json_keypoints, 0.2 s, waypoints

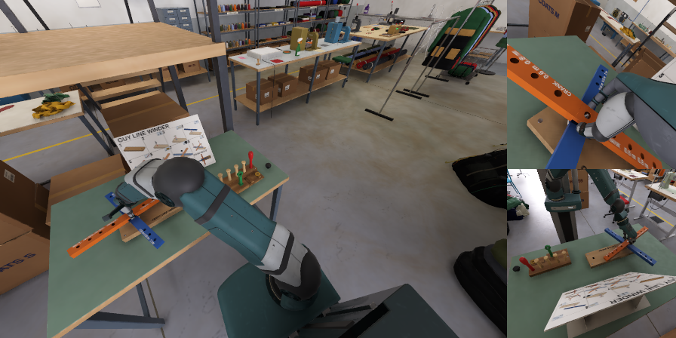R 566 468 92, -8 16 -98, 89 46 1, 17, tips 15 24 124, 15 69 125, 6 45 63. Base. Head -25 47. Camera 12 139 753, 62 -29 -73, -43 -90 0
{"arm": {"points": [575.0, 448.2, 210.2, 549.3, 459.2, 92.0, 582.4, 476.4, 92.3], "thumb": [14.7, 24.3, 123.8], "index": [15.1, 68.5, 125.0], "middle": [6.5, 44.6, 63.1]}, "base": [0.0, 0.0, 0.000], "head": [-0.445, 0.815]}

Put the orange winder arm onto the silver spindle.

{"arm": {"points": [575.1, 448.5, 206.7, 556.3, 463.0, 88.5, 575.6, 473.0, 88.7], "thumb": [15.3, 33.4, 121.9], "index": [16.2, 59.7, 123.0], "middle": [6.5, 44.6, 63.0]}, "head": [-0.442, 0.815]}
